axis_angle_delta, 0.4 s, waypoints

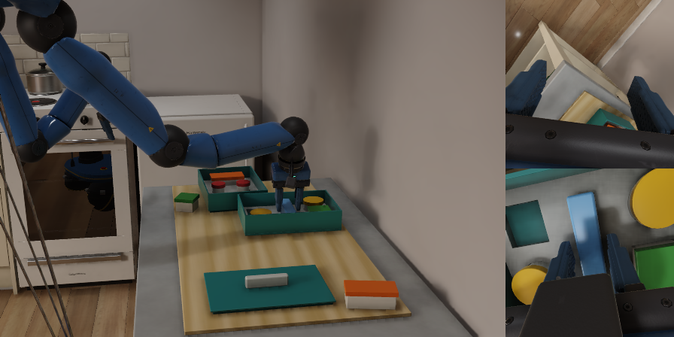R 655 -300 59, 16 25 -96, 85 -52 0, 40. L 497 299 188, 35 7 -93, 93 4 35, 94. Base. Camera -407 -1474 627, 60 75 -28, 78 -63 -1

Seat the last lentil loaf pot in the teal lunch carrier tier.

right position: -0.9 -2.1 3.2; rotation: -0.01 -0.01 -1.00 6.6; gripper: 7.0
left position: 0.0 0.0 0.0
base: 0.0 0.0 0.0
